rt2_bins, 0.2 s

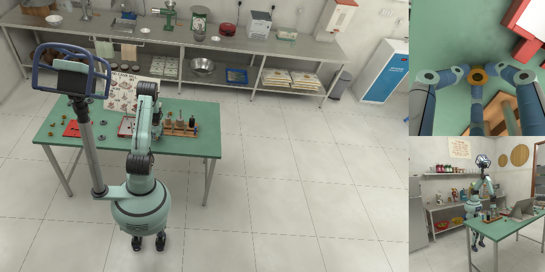R 429 -34 22, 0 0 -100, 99 -11 0, 24, tips 0 -19 146, 18 10 146, -17 10 146. Base. Camera -846 -185 1437, 68 -10 -73, -3 -99 11

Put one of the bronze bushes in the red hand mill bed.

0 129 128 129 128 128 128 239 128 128 128 128 128 128 128 128 128 128 128 128
